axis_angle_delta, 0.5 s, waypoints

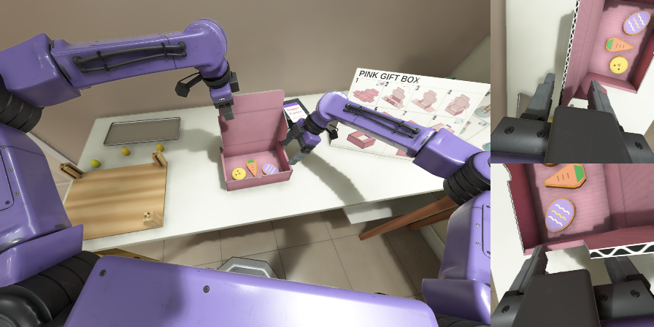R 544 -98 85, -13 41 -90, 95 31 0, 80. L 554 118 254, 30 -7 -95, -91 -31 -27, 50. Base. Head 7 56. Camera 121 10 618, 55 7 -83, 12 -99 0

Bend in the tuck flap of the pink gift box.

right position: 0.0 -0.1 -1.1; rotation: -0.90 -0.39 0.19 0.3
left position: 0.3 -3.5 -0.1; rotation: 0.95 -0.27 0.16 10.7; gripper: 0.0
base: 0.0 0.0 0.0
